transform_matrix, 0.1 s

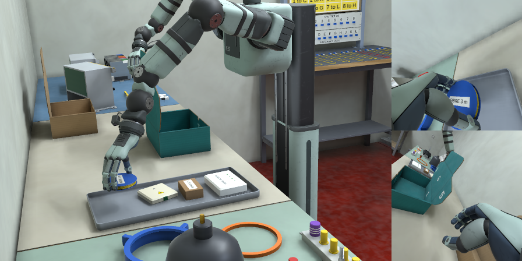R 398 -341 202, 1 32 -95, 59 77 26, 26, tips 12 20 105, 18 59 106, 4 58 106, -11 59 102. L 603 419 77, 1 0 -100, -72 -70 -1, 79, tips 13 5 105, 18 -85 105, 3 -88 105, -11 -83 102. Base. Camera 713 1551 537, -26 -92 -29, -96 29 -5
right matrix: -0.809 0.588 0.010 0.398 0.560 0.765 0.318 -0.341 0.179 0.263 -0.948 0.202; gripper: 0.026; thumb: 0.012 0.020 0.105; index: 0.018 0.059 0.106; middle: 0.004 0.058 0.106; ring: -0.011 0.059 0.102
left matrix: 0.695 -0.719 0.010 0.603 -0.719 -0.695 0.005 0.419 0.004 -0.010 -1.000 0.077; gripper: 0.079; thumb: 0.013 0.005 0.105; index: 0.018 -0.085 0.105; middle: 0.003 -0.088 0.105; ring: -0.011 -0.083 0.102
base: 0.000 0.000 0.000

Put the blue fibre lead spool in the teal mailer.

right matrix: -0.809 0.588 0.010 0.398 0.560 0.765 0.317 -0.341 0.179 0.262 -0.948 0.202; gripper: 0.025; thumb: 0.013 0.021 0.104; index: 0.018 0.058 0.106; middle: 0.003 0.058 0.105; ring: -0.010 0.059 0.102
left matrix: 0.572 -0.820 0.001 0.570 -0.820 -0.572 0.002 0.394 -0.001 -0.002 -1.000 0.094; gripper: 0.064; thumb: 0.013 -0.008 0.107; index: 0.017 -0.076 0.107; ring: -0.011 -0.080 0.103
